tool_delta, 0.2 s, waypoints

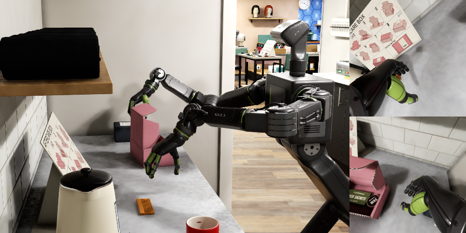R -153 434 2122, 14 88 -45, -98 7 -17, 26, tips 15 27 124, 21 67 126, 4 68 126, -12 68 121, -28 70 109. L -38 507 1548, 0 100 1, 97 0 23, 73, tips 15 -3 125, 21 -90 126, 4 -90 126, -12 -91 122, -27 -92 108. Base. Camera 576, 0 20 98, 100 0 0

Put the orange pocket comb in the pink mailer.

R500500500500500500501t500499500i500500499m500500500r500500500 L461473507501500501501t500500500i500500500m500500500r500500500l500500500 B500500500
